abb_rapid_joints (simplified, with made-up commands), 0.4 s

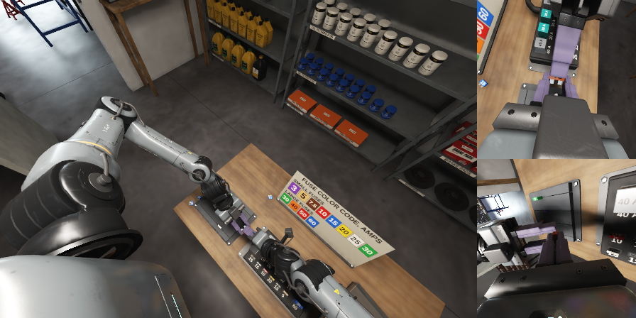R joints 68 15 -122 99 -13 -6 -31, 287 132 125, -13 70 -71, 14 -69 -71, 8. L joints 20 67 -72 116 -23 -3 30, 283 157 112, 14 -69 -71, -98 -19 0, 28. Torso joints 737. Base. Camera 196 55 892, 26 40 -88, 84 -55 0
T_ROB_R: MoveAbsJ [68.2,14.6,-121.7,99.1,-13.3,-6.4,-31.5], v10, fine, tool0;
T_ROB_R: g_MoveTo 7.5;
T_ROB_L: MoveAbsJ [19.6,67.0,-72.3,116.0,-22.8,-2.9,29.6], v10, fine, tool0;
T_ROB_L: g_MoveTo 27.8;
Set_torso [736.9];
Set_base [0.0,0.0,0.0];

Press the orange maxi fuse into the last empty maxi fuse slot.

T_ROB_R: MoveAbsJ [68.2,14.6,-121.7,99.1,-13.3,-6.4,-31.4], v10, fine, tool0;
T_ROB_R: g_MoveTo 0.0;
T_ROB_L: g_MoveTo 40.8;
Set_base [-0.1,0.0,0.0];
